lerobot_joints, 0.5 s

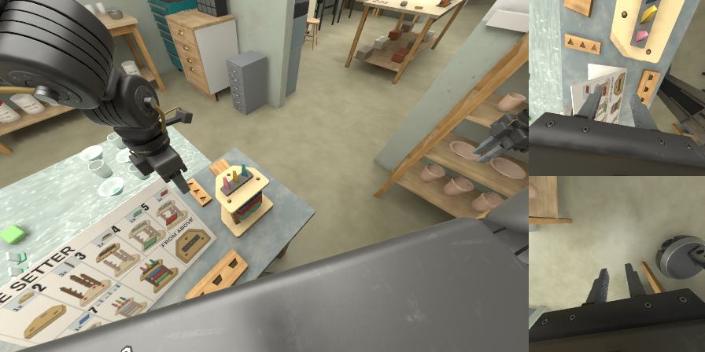R joints -36 113 -11 54 -57 44 15, 323 -819 234, 1 1 -100, -85 53 0, 30. L joints 126 18 -109 127 -64 23 -42, 405 122 316, 0 0 -100, -86 -50 0, 50. Torso joints 805. Base. Camera 121 -19 671, 56 -15 -81, -25 -97 0
{"right_j1.pos": -36.2, "right_j2.pos": 113.3, "right_j3.pos": -10.5, "right_j4.pos": 53.8, "right_j5.pos": -57.2, "right_j6.pos": 43.7, "right_j7.pos": 15.0, "right_grip.pos": 27, "left_j1.pos": 126.0, "left_j2.pos": 18.1, "left_j3.pos": -109.2, "left_j4.pos": 126.6, "left_j5.pos": -63.9, "left_j6.pos": 23.1, "left_j7.pos": -41.8, "left_grip.pos": 45, "t1.pos": 804.8, "forward.pos": 0.0, "left.pos": 0.0, "turn_left.pos": 0.0}

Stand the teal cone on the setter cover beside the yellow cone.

{"done": true}
